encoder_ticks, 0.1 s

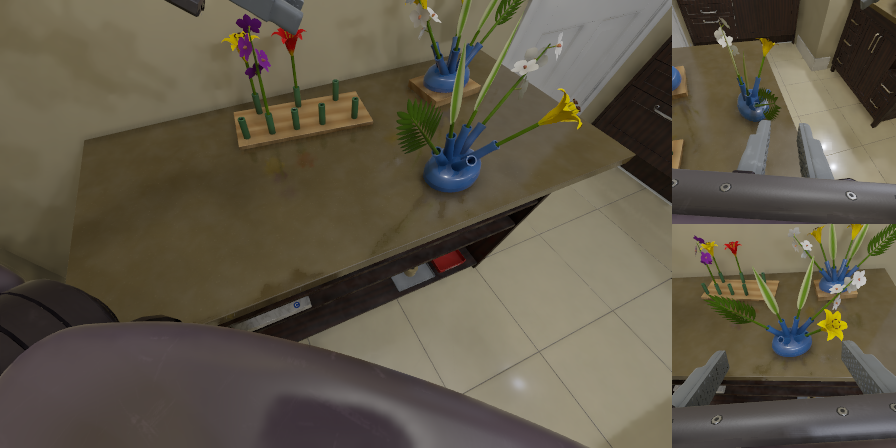R joints -17 87 71 117 -75 34 -86, 435 -288 361, 61 61 -50, 71 -71 0, 110. L joints 145 80 -104 117 -52 47 -84, 430 165 362, 30 -81 -50, -94 -34 0, 26. Torso joints 597. Base. Camera 121 20 475, 53 16 -83, 29 -96 0
1850,3040,2853,3384,1199,2434,1068,110,3699,2954,869,3381,1455,2585,1088,26,597,0,0,2048

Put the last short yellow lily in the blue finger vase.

1849,3040,2853,3384,1199,2433,1068,110,3692,2959,863,3377,1452,2584,1071,26,597,0,0,2048
